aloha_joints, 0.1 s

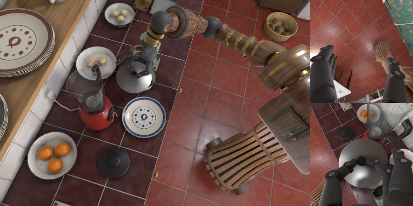R joints 32 70 98 -100 90 -98, 576 -516 340, 54 18 -82, 32 -95 1, 19, tips 0 -19 144, 23 79 145, 0 18 146, -23 79 145. L joints -2 133 71 -48 101 -104, 426 602 530, 0 0 -100, 0 -100 0, 126, tips 0 76 145, 23 -74 147, 0 -74 147, -23 -74 147. Torso joints 800. Camera 793 -51 1195, -24 -33 -91, -88 47 6
[-0.034, 2.326, 1.234, -0.836, 1.765, -1.818, 1.00, 0.000, 0.076, 0.145, 0.023, -0.074, 0.147, 0.000, -0.074, 0.147, -0.023, -0.074, 0.147, 0.561, 1.218, 1.712, -1.749, 1.574, -1.708, 0.15, 0.000, -0.019, 0.144, 0.023, 0.079, 0.145, 0.000, 0.018, 0.146, -0.023, 0.079, 0.145, 0.800]

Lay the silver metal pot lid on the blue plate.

[-0.033, 2.325, 1.236, -0.837, 1.765, -1.818, 1.00, 0.000, 0.076, 0.145, 0.023, -0.074, 0.147, 0.000, -0.074, 0.147, -0.023, -0.074, 0.147, 0.409, 1.239, 1.747, -1.716, 1.428, -1.732, 0.03, 0.000, 0.001, 0.136, 0.023, 0.079, 0.145, 0.000, -0.011, 0.131, -0.023, 0.079, 0.145, 0.800]
